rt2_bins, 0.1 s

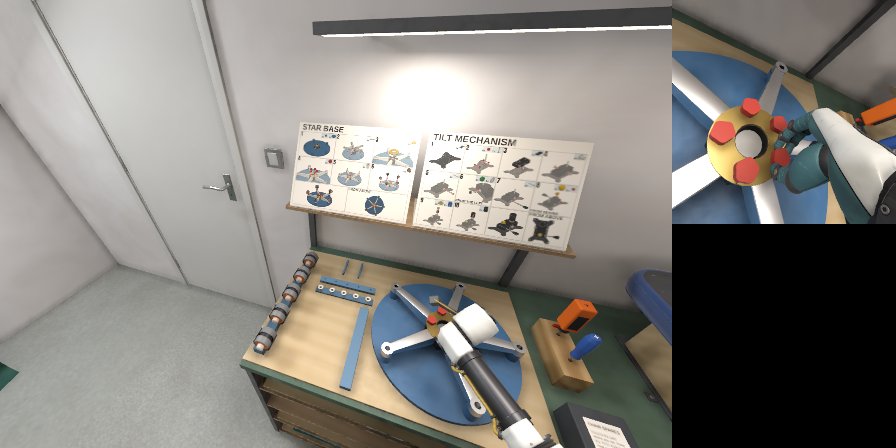R 383 -487 113, 0 0 -100, 56 -83 0, 18, tips 16 30 124, 24 62 125, 6 64 125, -10 41 63, -21 39 56. Base. Head -13 35. Camera 77 -24 817, 80 -18 -58, -22 -98 0

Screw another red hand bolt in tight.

0 128 128 128 128 128 97 246 128 128 128 128 128 128 128 128 128 128 128 128 128 128 128 128 128 128 128 128
